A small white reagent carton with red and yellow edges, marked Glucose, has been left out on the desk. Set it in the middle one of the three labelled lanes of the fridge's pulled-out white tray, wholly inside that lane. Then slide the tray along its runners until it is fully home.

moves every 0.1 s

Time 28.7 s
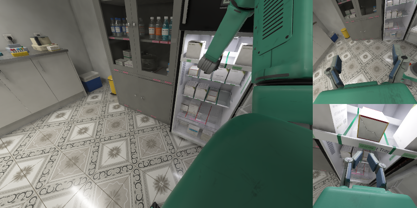C537 R586554426548531582586500450008e560467333 L367544232525531592596502473116e391546108 E454537

R501499499
hold
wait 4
R500499500
hold
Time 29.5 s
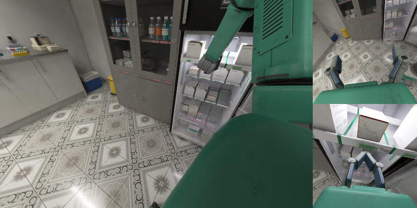C537 R586554426548531582586500450000e560467333 L367544232525531592596502473116e391546108 E454537

hold
hold
R505498504
R509498509e499503505
R512498513
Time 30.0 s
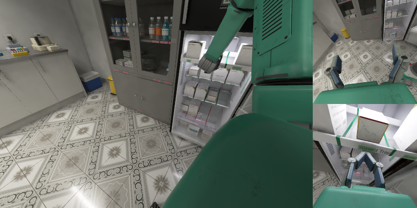C537 R587554428548531582586500450000e560468334 L367544232525531592596502473116e391546108 E454537

R513497517
R517498523
R519498528
R522499533
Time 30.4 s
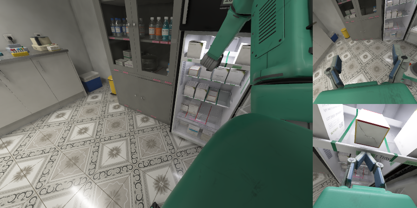C537 R594553437548531582586500450000e564472338 L367544232525531592596502473116e391546108 E454537

R522499534e505518518
R522499534
R521499534
R521499534
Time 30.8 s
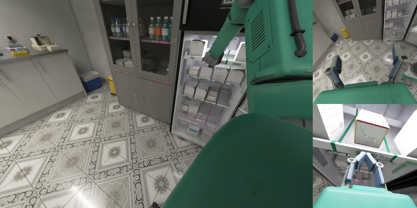C537 R602553452548531582586500450000e567479345 L367544232525531592596502473116e391546108 E454537

R521499533
R521500532e500525520
R520500531
R516499526
